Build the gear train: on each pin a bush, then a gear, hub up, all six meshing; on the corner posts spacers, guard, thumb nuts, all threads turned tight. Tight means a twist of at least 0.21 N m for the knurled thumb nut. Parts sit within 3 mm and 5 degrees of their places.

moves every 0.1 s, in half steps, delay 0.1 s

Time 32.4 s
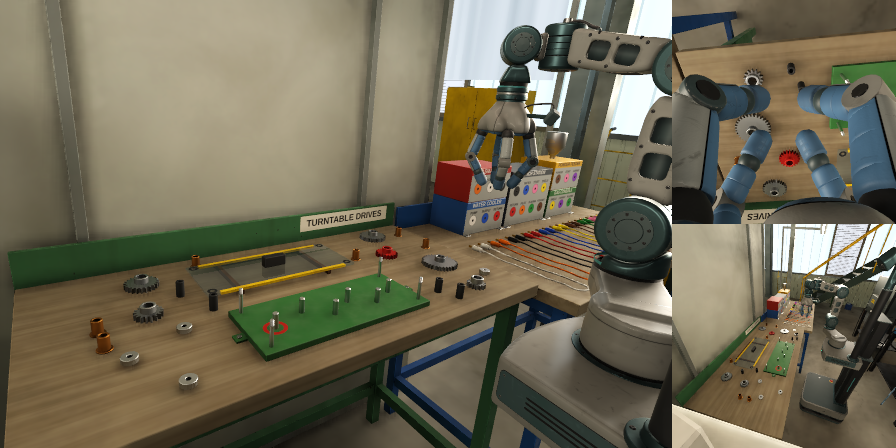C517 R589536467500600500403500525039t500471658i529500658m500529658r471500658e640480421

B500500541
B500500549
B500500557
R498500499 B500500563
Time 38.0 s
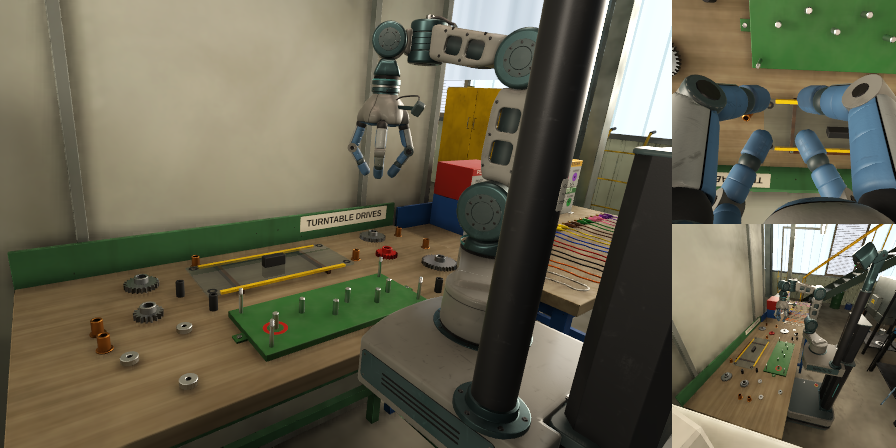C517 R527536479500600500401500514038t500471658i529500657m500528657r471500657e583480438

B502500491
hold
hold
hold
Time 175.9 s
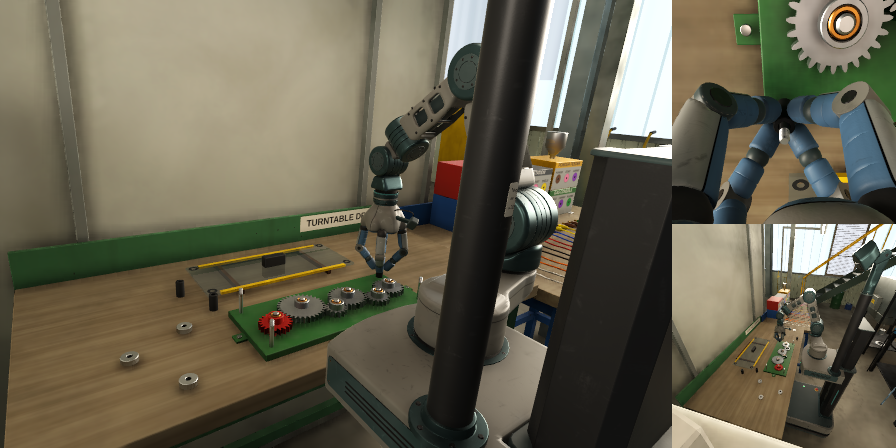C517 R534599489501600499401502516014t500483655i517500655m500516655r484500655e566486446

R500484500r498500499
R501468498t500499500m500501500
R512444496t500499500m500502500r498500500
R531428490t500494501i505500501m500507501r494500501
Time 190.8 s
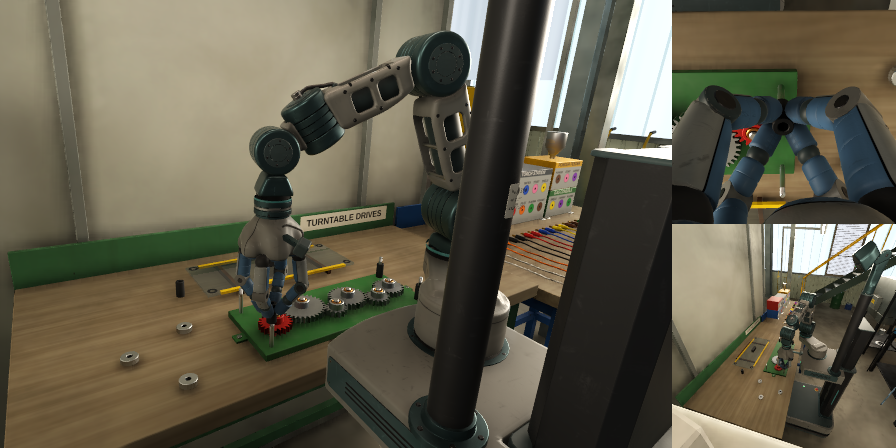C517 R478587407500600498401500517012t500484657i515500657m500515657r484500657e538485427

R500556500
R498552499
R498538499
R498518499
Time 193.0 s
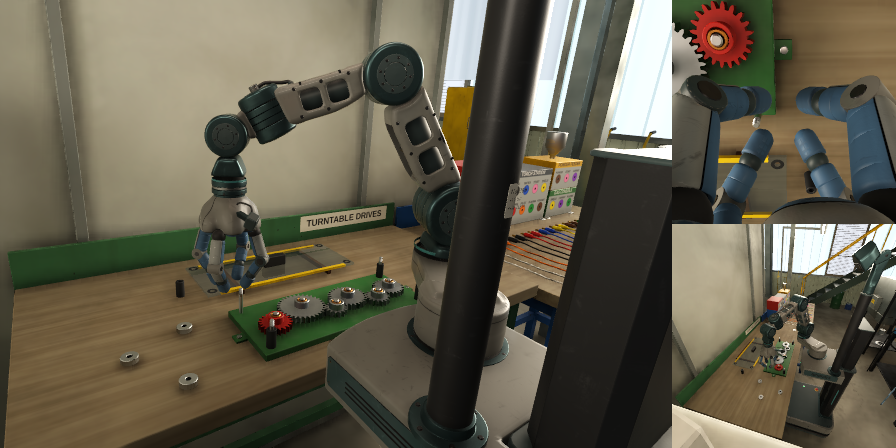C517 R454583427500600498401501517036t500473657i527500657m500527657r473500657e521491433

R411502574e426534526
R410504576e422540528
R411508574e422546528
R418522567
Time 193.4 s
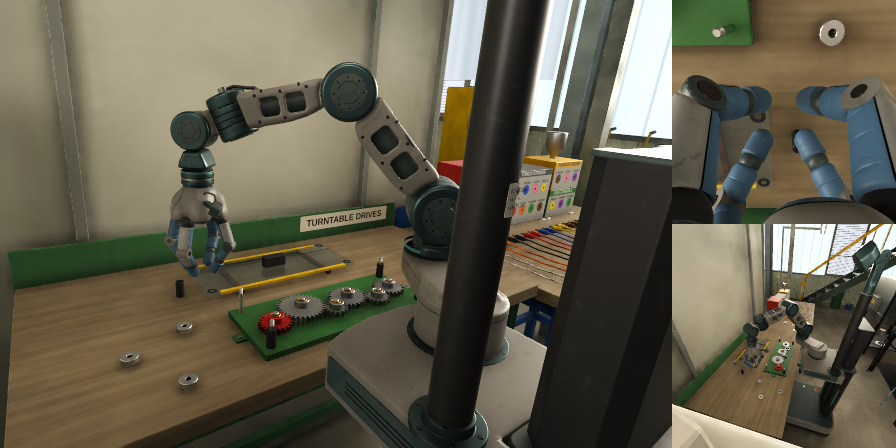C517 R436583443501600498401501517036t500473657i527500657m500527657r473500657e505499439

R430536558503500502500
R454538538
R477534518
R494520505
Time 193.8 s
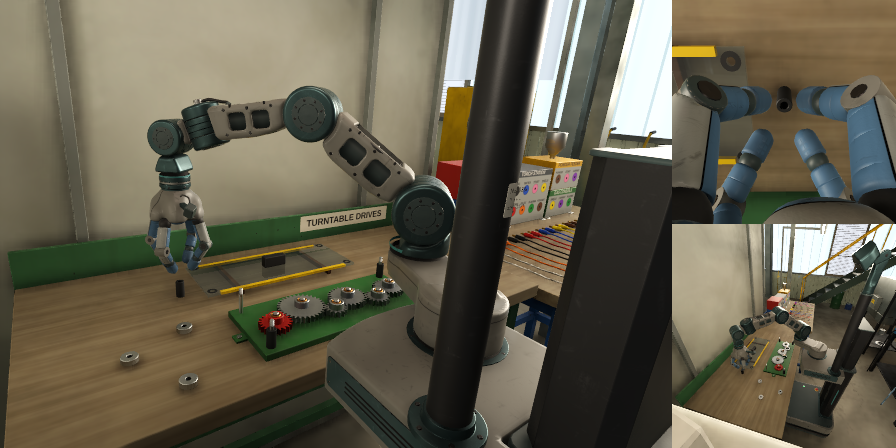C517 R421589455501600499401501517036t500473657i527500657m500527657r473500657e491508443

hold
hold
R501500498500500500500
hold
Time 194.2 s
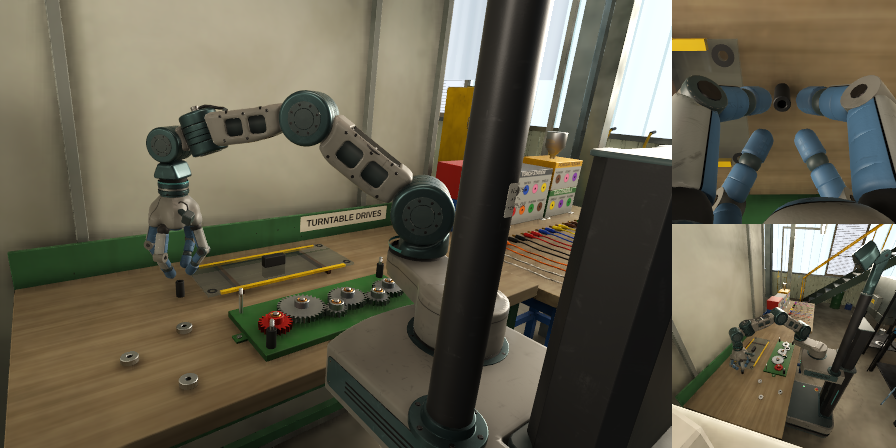C517 R421592455500600500401500517036t500473657i527500657m500527657r473500657e490510444

R498506499t500505500i495500500m500495500r505500500
R500514500
R502526501t500505500r505500500
R503538502t500502499i497500499m500497499r503500499
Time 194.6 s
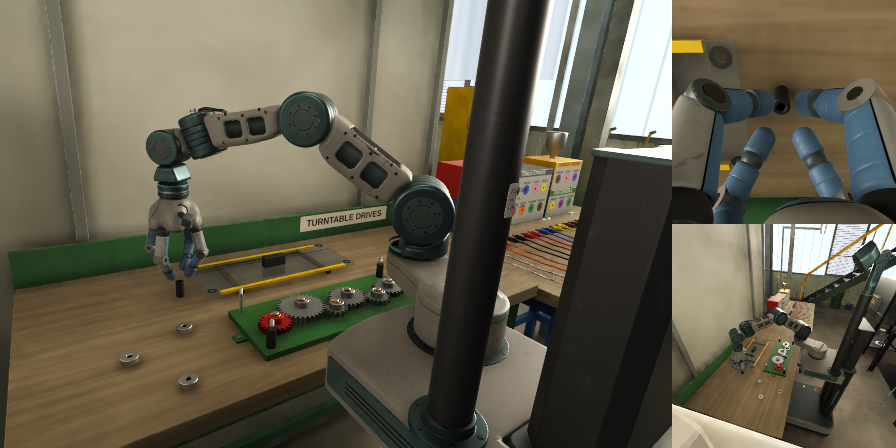C517 R420594455500600499401500517028t500477657i524500657m500524657r476500657e489510444

R502540501t500505498i492500497m500492497r509500497
R501532498t500502500i497500499m500497499r504500499
R501518498t500506498i491500496m500491496r509500496
R500508500t500508496i487500494m500487494r513500494
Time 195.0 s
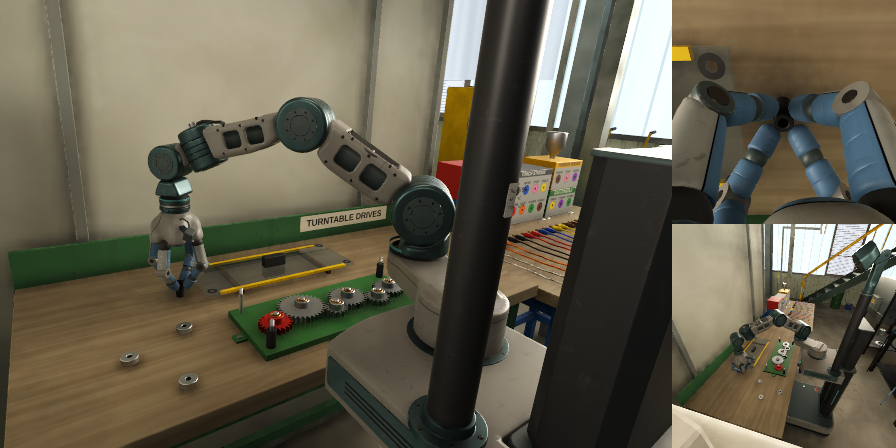C517 R421601455500600499401500517019t500480656i519500656m500518656r482500656e488513444

Rt500498501i503500502m500504502r496500502
R500500500t500495502i506500503r493500503
Rt500499500i499500500m500500501r501500500
Rt500507497i490500495m500490495r510500495
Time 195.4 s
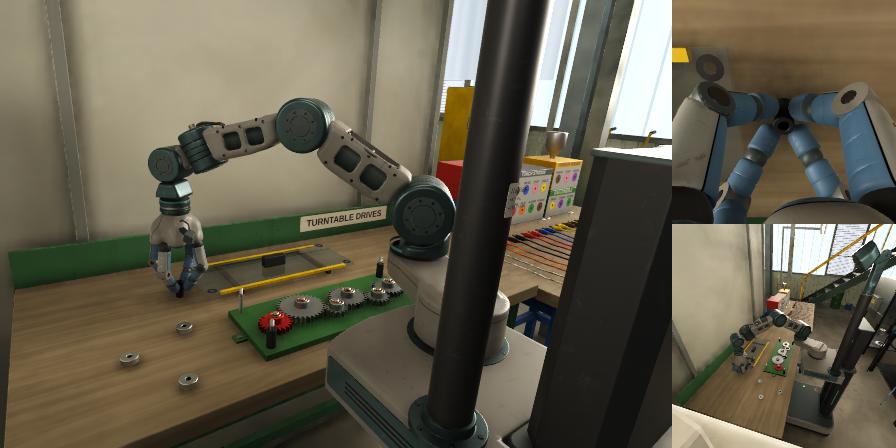C517 R421602455500600499401500517021t500479657i520500657m500520657r480500657e488513444

Rt500512494i483500491m500483491r518500491
Rt500499502i504500502m500501502r496500502
Rt500499501i498500500m500498500r502500500
Rt500503498i492500496m500492496r508500496
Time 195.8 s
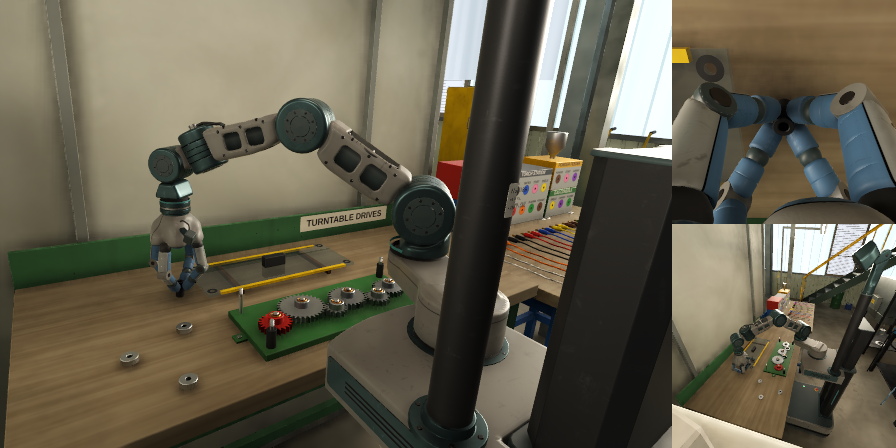C517 R421602455500600499401500517016t500482656i517500656m500517656r483500656e488513444

Rt500508495i484500492m500485492r516500492
Ri486500492r514500492
Ri487500493m500488493r513500493
hold
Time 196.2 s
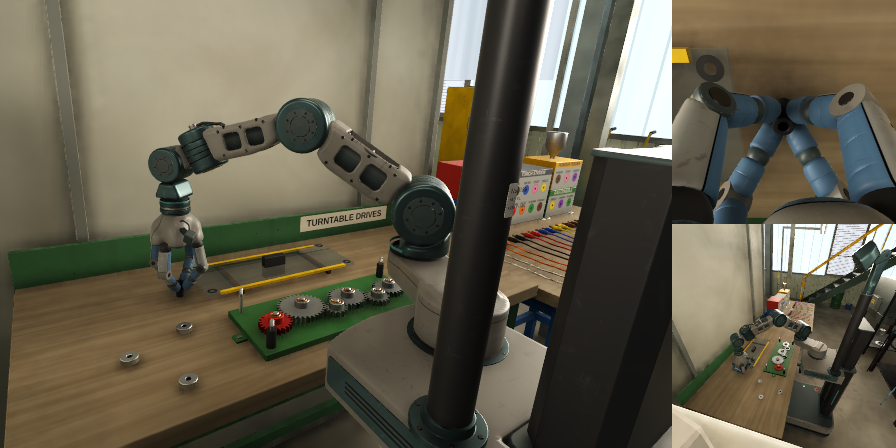C517 R421602455500600499401500517013t500483655i516500655m500515655r485500655e488513444

hold
R500486500
R500470500
R500444500
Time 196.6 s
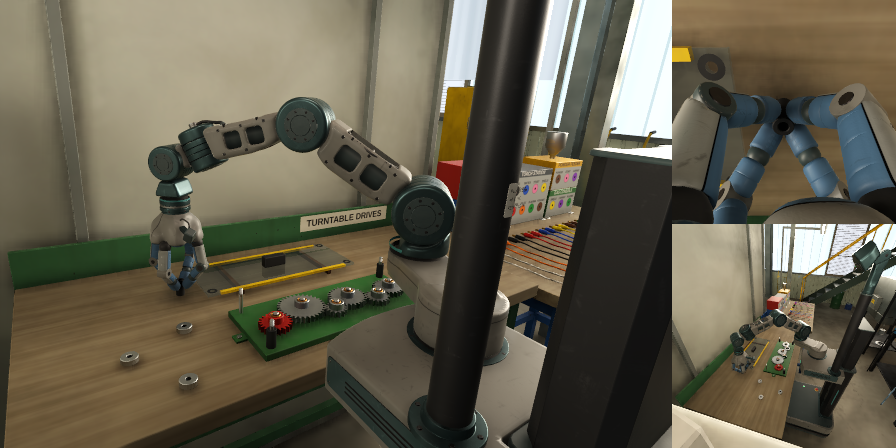C517 R421600455500600499401500517013t500483655i516500655m500515655r485500655e488512444

R507422497501500498500
R528416485e537462489
R554424472e561454487
R576446461e578448484
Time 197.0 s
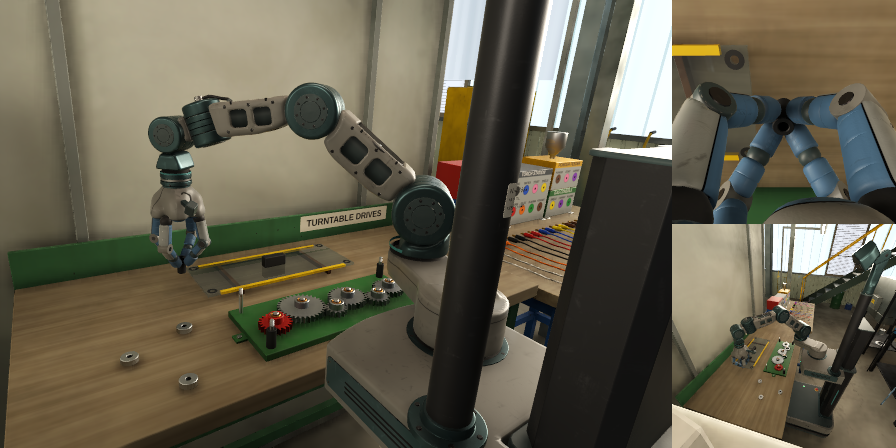C517 R424585453500600500401500517013t500483655i516500655m500515655r485500655e492506443

R588468454e586450482
R594486449498500499500e593456482
R596492450
R592492452
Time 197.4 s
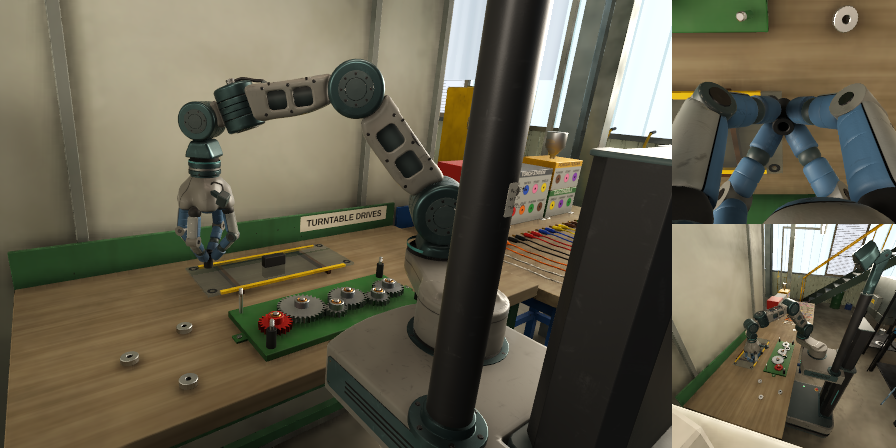C517 R443579444500600500401500517013t500483655i516500655m500515655r485500655e510496439

R583494455
R562496468
R538498480
R517500493
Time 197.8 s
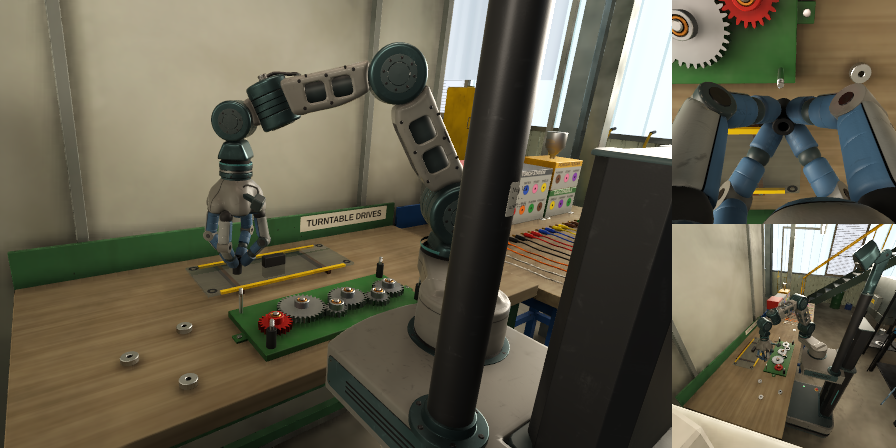C517 R458577436500600500401500517013t500483655i516500655m500515655r485500655e525489436

hold
hold
R500500500
hold
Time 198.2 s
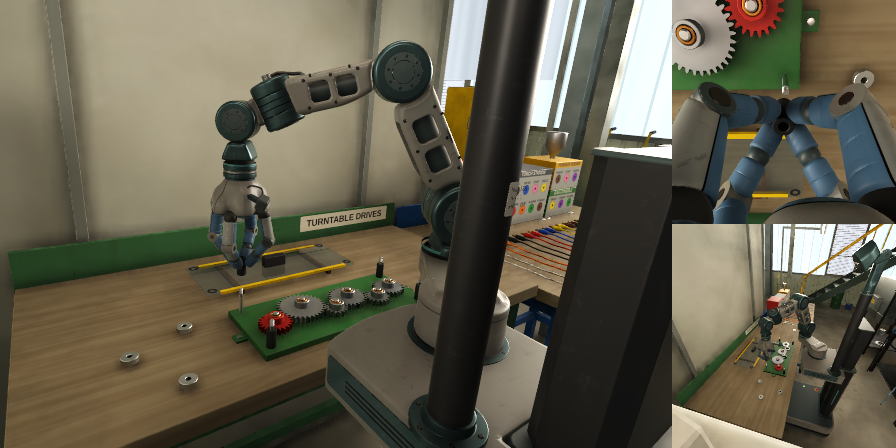C517 R459578436500600500401500517013t500483655i516500655m500515655r485500655e527489435

R500506500
R500520500
R500532500
R500536500
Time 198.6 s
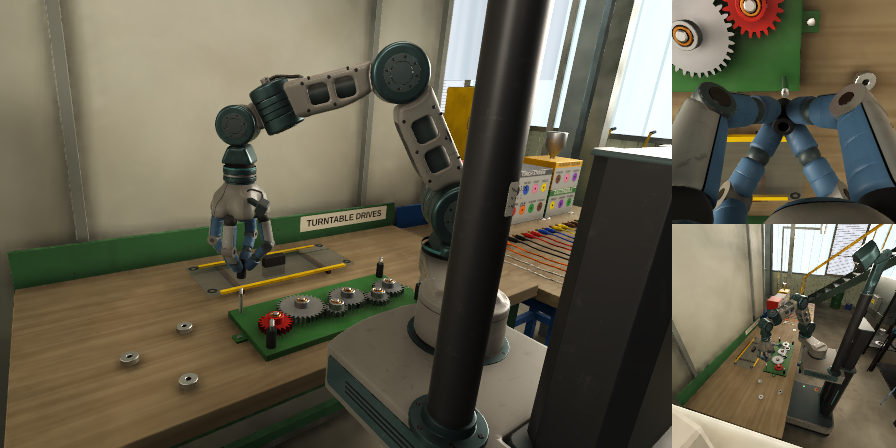C517 R459580436500600500401500517013t500483655i516500655m500515655r485500655e527489435

R500536500
R500536500
R500542500
R500552500
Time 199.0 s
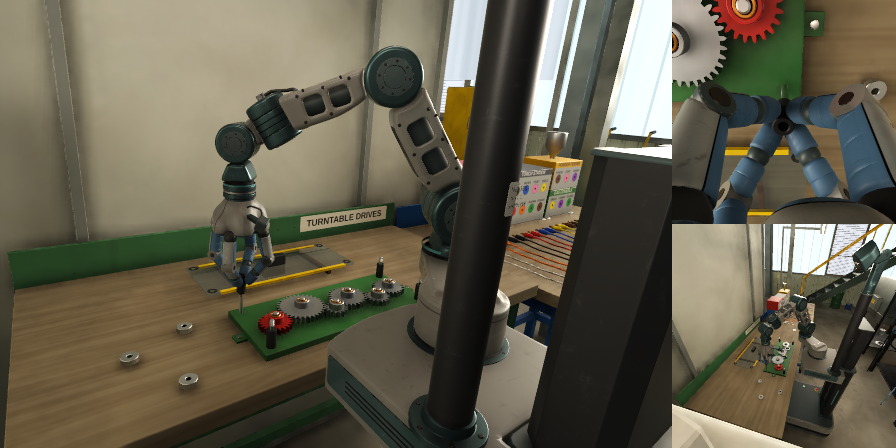C517 R459588436501600500401501517013t500483655i516500655m500515655r485500655e524491435

R500554500
R500546500i486499493m501489494r513499493
R502528501
R502512501
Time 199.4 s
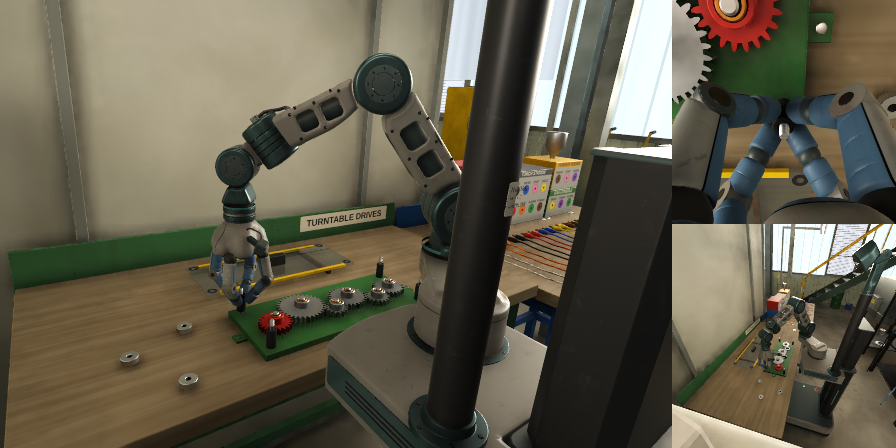C517 R459598435501600500401501517013t500483655i516500655m500515655r485500655e520494435

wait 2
Rt500505498i490499495m500491496r510499495
R500500500498498499500t500502499i496500498m500497498r503500498
Rt500499500i501500500m500501500r499500500
R500496500500500500500t500497500i503500500m500503500r497500500
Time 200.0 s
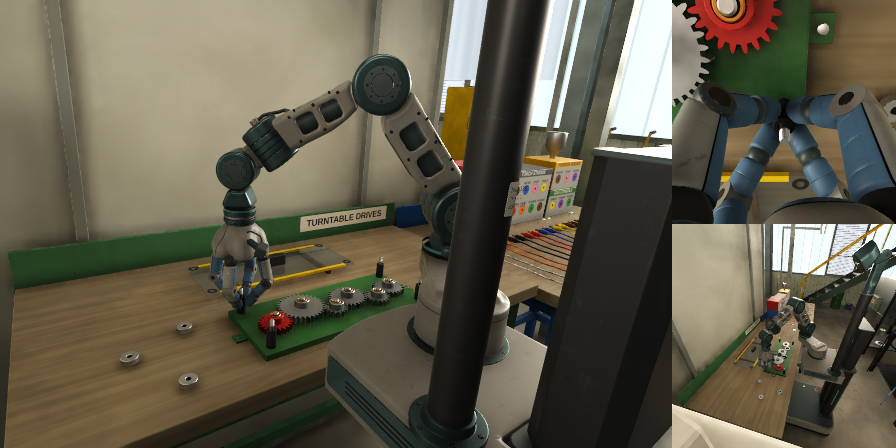C517 R459599436501600499401501517014t500483655i516500655m500515655r485500655e519494436

R500484500t500497500i503500500r497500500
R502468501
R501444513t500500499
R504428529t500493501i508500501m500509501r491500501
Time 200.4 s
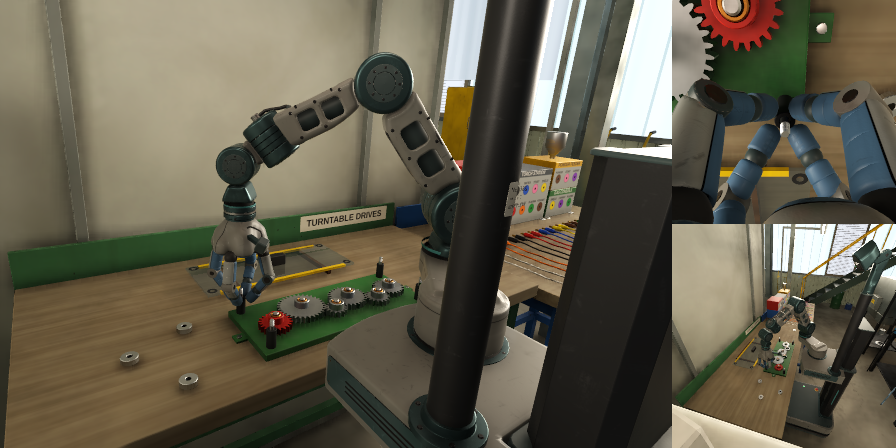C517 R459595436501600499401501517020t500480655i519500656m500518655r482500655e521493436

R508440562t500486502i515500502m500517502r484500502e531494519
R512464591t500485503i515500502r484500502
R516486609i511500501m500511501
R514494612
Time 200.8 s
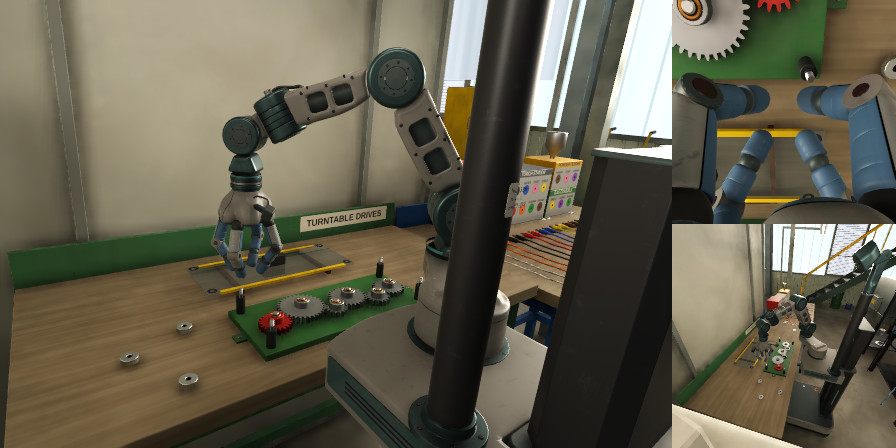C517 R461584447500600499401501517044t500468657i531500657m500531657r469500657e526491439

R514500612m500503500
R516502614502500501500t500499500r499500500
R516504614r499500500
R515508611
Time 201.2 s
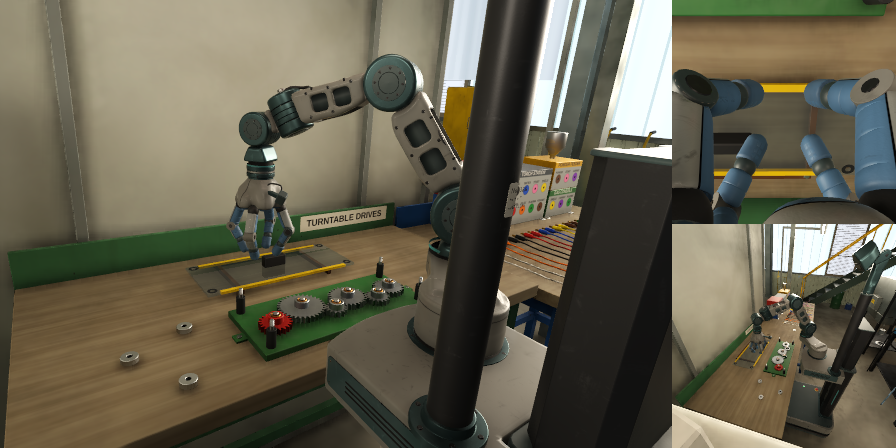C517 R463583471500600499401501516053t500464658i536500658m500536657r464500658e527493448

R512520601
R509532587
R507536556
R503532527
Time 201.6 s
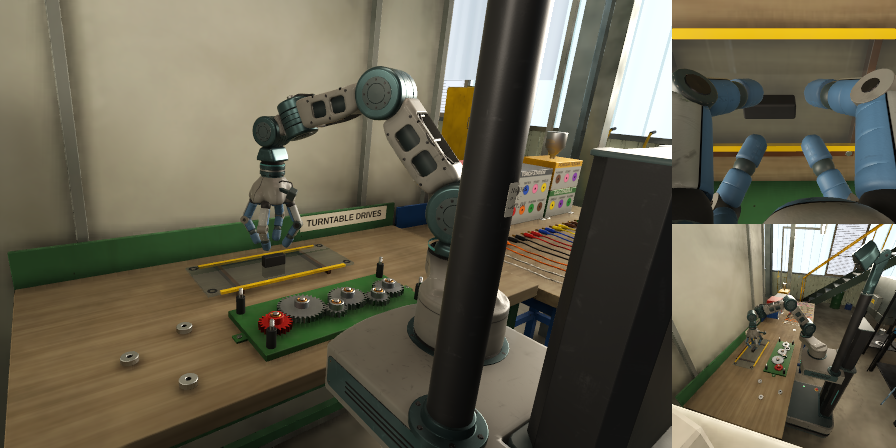C517 R466587492500600499401501516054t500464658i536500657m500537657r464500658e524498458

R501518508
hold
R500500500
hold
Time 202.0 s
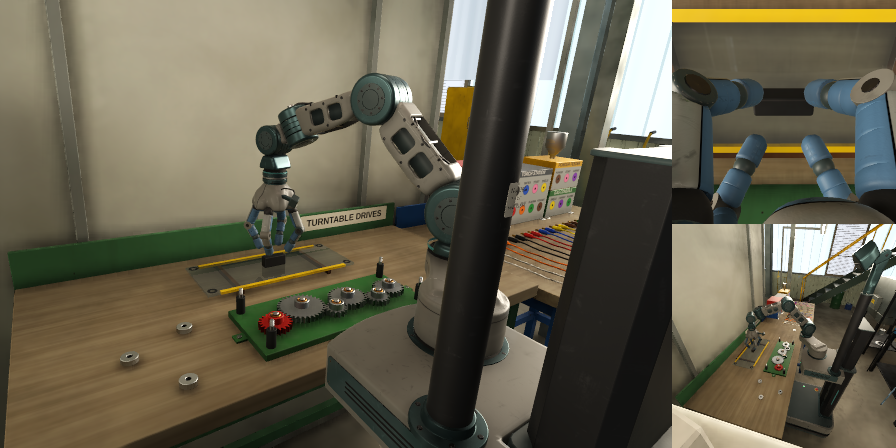C517 R467591496500600499401500516054t500464658i536500657m500537657r464500658e523500460

hold
R500510500t500503499i497500499m500497499r504500499
R500524500502500501500t500509497i487500496m500487496r514500496
R500538500t500503499i495500499m500496499r505500499
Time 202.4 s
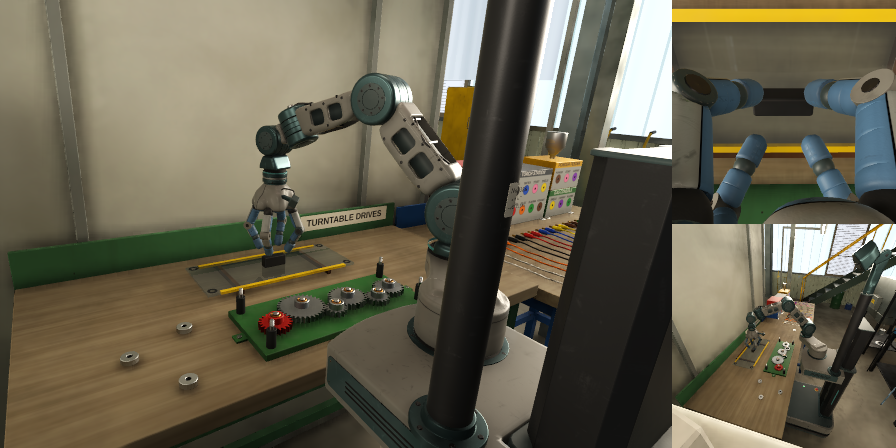C517 R466592496500600500401500516053t500464658i536500657m500536657r464500658e523500460

R500542500t500509497i486500495m500486495r514500495
R502538501t500500501i499500500m500500501r501500500
R500528500t500507498i490500497m500490497r510500496e498514503
R500516500t500495502i507500503m500508503r492500503e502512501
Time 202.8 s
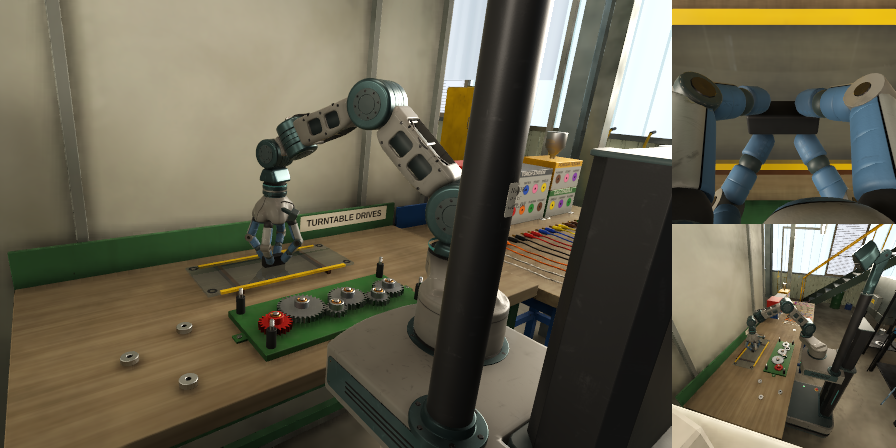C517 R466600496500600500401500516034t500472655i526500654m500526654r475500654e521502461

Ri509500504m500508504r490500504
Rt500494502i511500504m500511504r488500504
Rt500502501i499500502m500500502r500500502
Ri496500500m500496500r504500500
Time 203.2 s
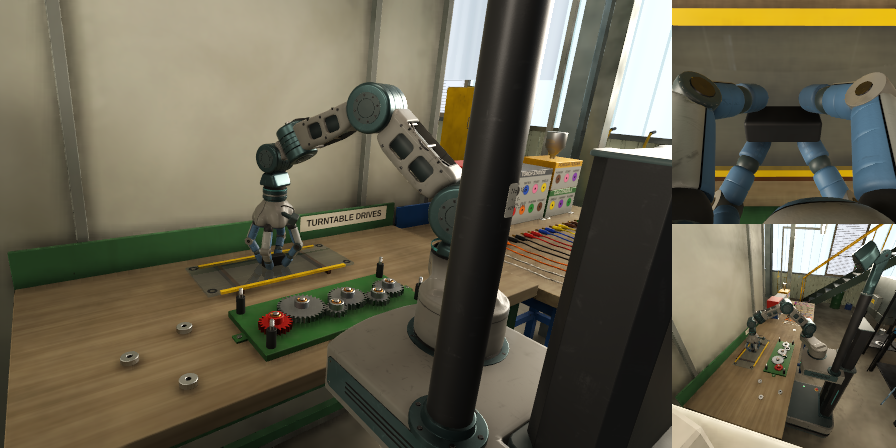C517 R466602496499600500401499516045t500468657i531500657m500532657r468500657e521504461

Rt500504500i495500500m500494500
R502504501t500505500i494500499m500494499r506500499
Rt500505500i495500500m500494500r505500500
Ri495500500m500495500r505500500
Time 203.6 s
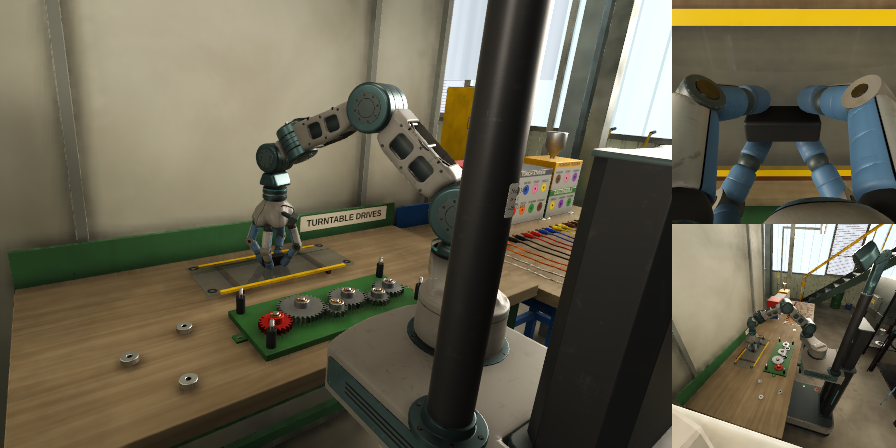C517 R466601496499600500401499516037t500472657i528500657m500528658r472500657e521504461

Rt500501500i499500500m500499500r501500500
Rt500507497i489500495m500489495r511500495
Rt500514493i478500489m500478489r522500489
Rt500519490i471500483m500470483r529500483
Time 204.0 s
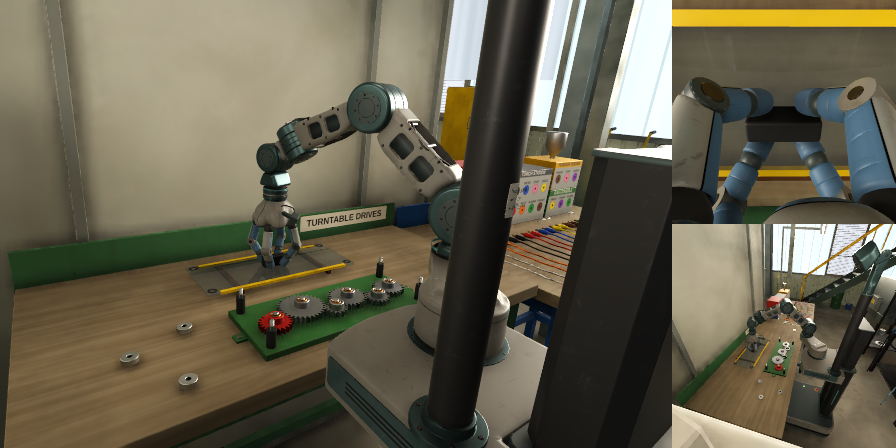C517 R467602496499600500401499516031t500475657i525500657m500525657r475500657e521504461

Ri472500484m500472484r527500485
Ri473500485
R500500500
R500500500501500498500
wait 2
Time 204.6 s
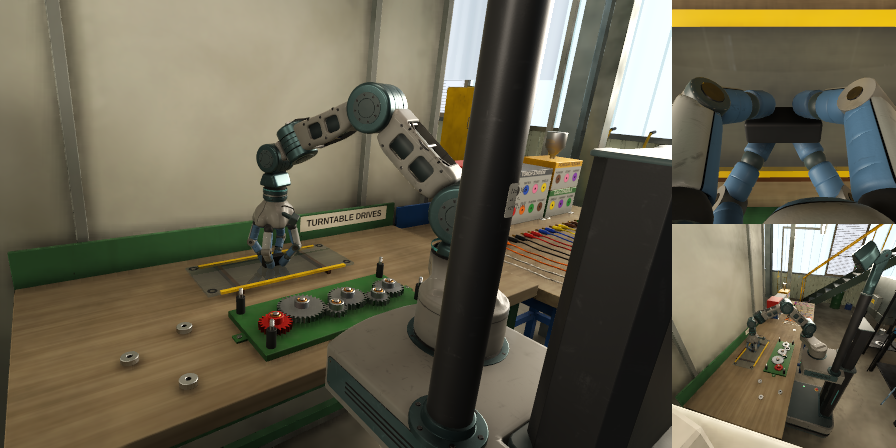C517 R467602496500600500401500516028t500477656i523500656m500523656r477500656e521504461

hold
R500492500
R500480500
R500456500
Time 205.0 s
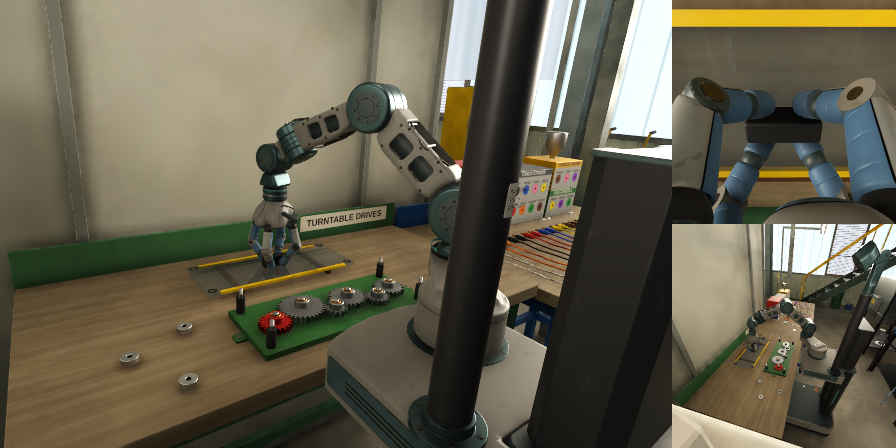C517 R467601496500600500401500516028t500477656i523500656m500523656r477500656e521504461

R501436498
R509422487
R522424472
R540446450
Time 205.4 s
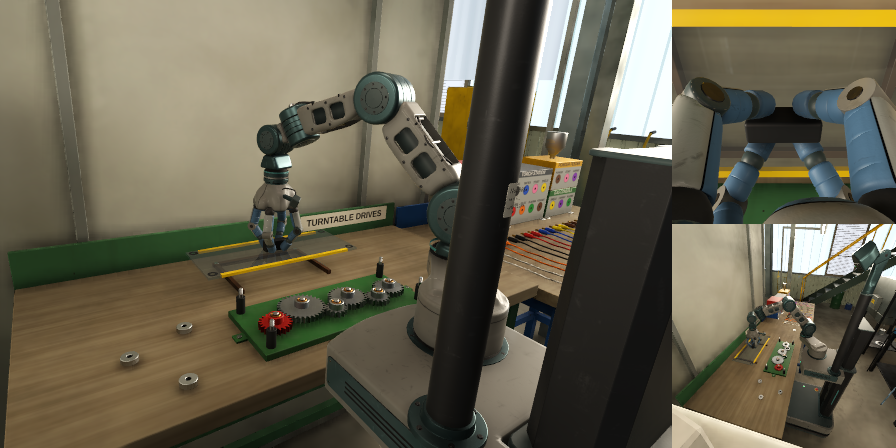C517 R468589494500600501401500516028t500477656i523500656m500523656r477500656e524499459

R555474436
R559494429
R558498428
R559500427
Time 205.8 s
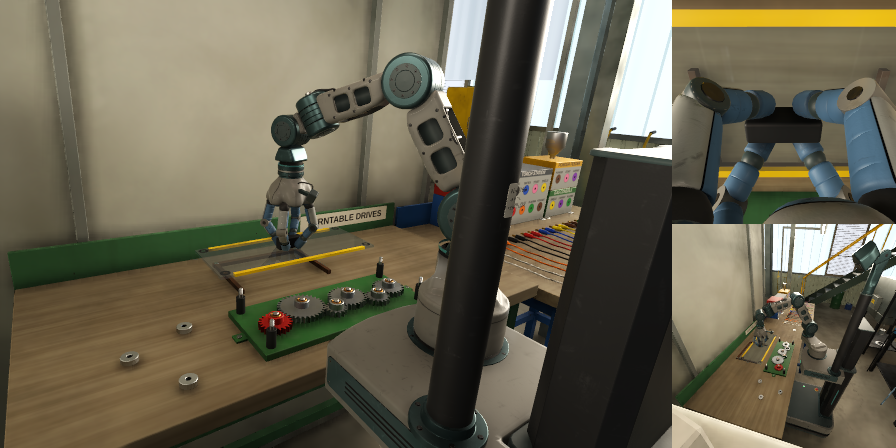C517 R479584481500600501401500516028t500477656i523500656m500523656r477500656e536491450

R559498427
R561498428
R559498429
R559500429
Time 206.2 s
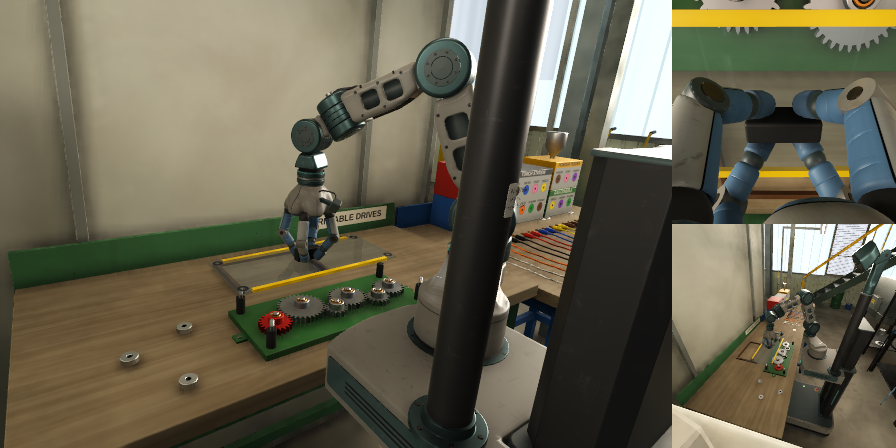C517 R491585466500600501401499516028t500477656i523500656m500523656r477500656e548486442

R558500428
R552500436
R545498446
R532498461e532498479
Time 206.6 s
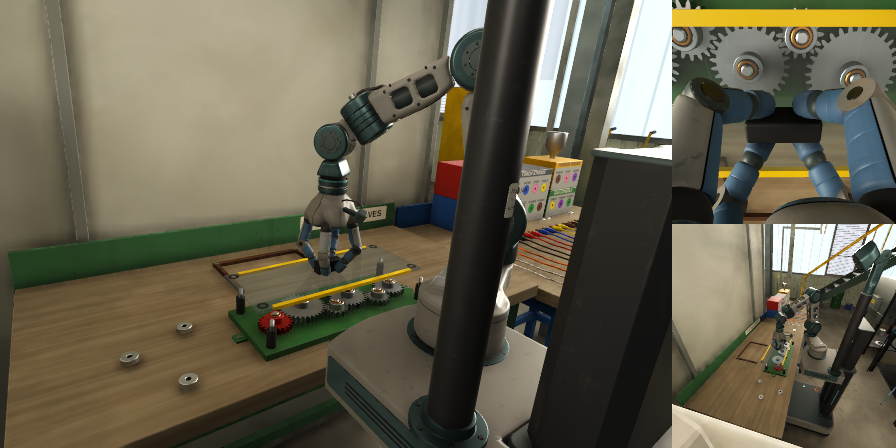C517 R503585452500600501401499516028t500477656i523500656m500523656r477500656e560482435

R519498477
R510496490
hold
hold
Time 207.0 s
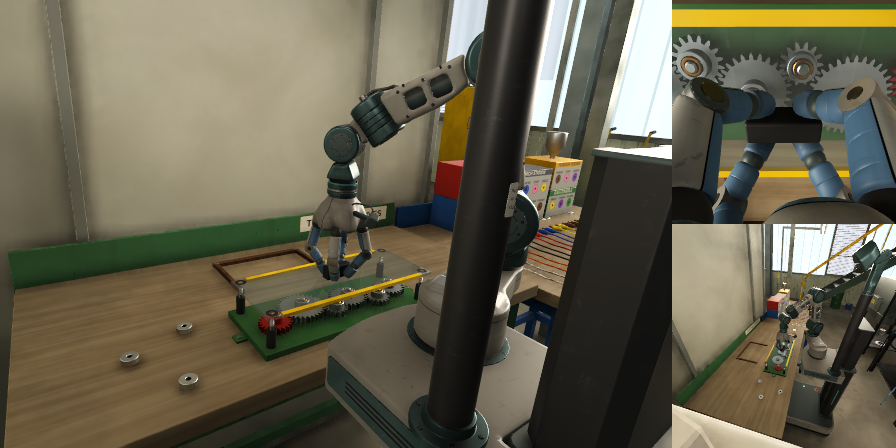C517 R506586448500600501401500516028t500477656i523500656m500523656r477500656e565482432

hold
R500504500
R500510500499502502500
R500514500
